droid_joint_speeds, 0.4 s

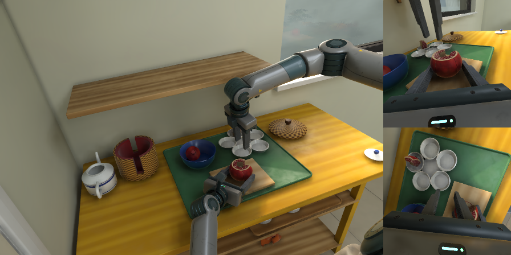R joints 96 9 -101 85 -95 91 -8, 656 -19 117, 15 -22 -96, -98 9 -17, 42. L joints 21 37 -34 109 88 -39 134, 588 54 38, 36 -89 -26, -93 -38 0, 85. Torso joints 685. Base. Camera 85 535 697, 73 -43 -53, -55 -83 -10

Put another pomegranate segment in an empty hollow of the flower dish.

[-0.09, 0.01, 0.15, 0.00, 0.18, -0.07, 0.60, 0.67, 0.00, 0.00, 0.00, 0.00, 0.00, 0.00, 0.00, 0.38, 0.000, 0.000, 0.000, 0.000]
